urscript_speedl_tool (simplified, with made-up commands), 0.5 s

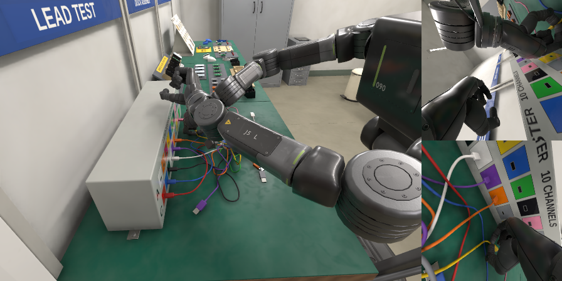R -62 431 677, -7 90 43, -99 0 -16, 0, tips 18 37 107, 19 52 109, 7 44 74, -10 40 66, -22 39 60. L -129 217 588, -91 -2 42, -41 22 -88, 9, tips 17 -29 106, 18 -64 108, 6 -43 75, -10 -40 66, -21 -39 59. Base. Camera 431, -1 56 83, 100 2 0

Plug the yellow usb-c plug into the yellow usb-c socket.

right: speedl(in_tool([0.000, 0.000, 0.000, 0.00, 0.00, 0.00]), a=5)
right: rq_move(255)
right: set_thumb([0.001, 0.003, -0.002])
right: set_index([0.000, -0.003, -0.002])
right: set_middle([0.000, 0.000, -0.005])
right: set_ring([0.000, 0.000, -0.006])
right: set_little([0.002, 0.000, -0.006])
left: speedl(in_tool([0.000, 0.000, 0.000, 0.00, 0.00, 0.00]), a=5)
left: rq_move(231)
left: set_thumb([0.000, 0.000, 0.000])
left: set_index([0.000, 0.000, 0.000])
left: set_middle([0.000, 0.000, 0.000])
left: set_ring([0.000, 0.000, 0.000])
left: set_little([0.000, 0.000, 0.000])
set_base([0.000, 0.000, 0.000])
